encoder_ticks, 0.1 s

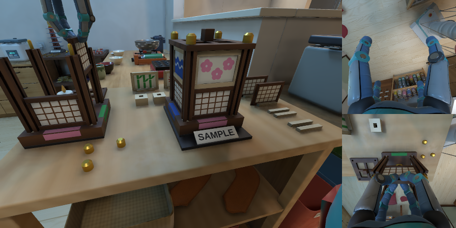R joints 96 40 -74 74 99 -93 -54, 543 -143 209, 0 0 -100, -30 96 0, 10, tips 0 -11 123, 11 0 122, 0 13 123, -13 0 122. L joints 113 99 -82 118 -60 102 -46, 337 381 332, 0 0 -100, 0 -100 0, 126, tips 0 73 123, 73 0 123, 0 -73 123, -73 0 123. Torso joints 392. Base. Head -41 30. Camera 146 -59 228, 66 -57 -50, -65 -76 0
3136,2508,1204,2892,3170,985,1439,10,0,-11,123,11,0,122,0,13,123,-13,0,122,3338,3178,1110,3385,1366,3208,1524,126,0,73,123,73,0,123,0,-73,123,-73,0,123,392,0,0,2048,1585,2388

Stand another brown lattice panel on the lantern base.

3092,2501,1185,2911,3141,1032,1448,0,-1,8,111,-12,0,107,-3,-15,103,12,0,105,3334,3179,1107,3389,1363,3202,1524,126,0,73,123,73,0,123,0,-73,123,-73,0,123,395,0,0,2048,1585,2388
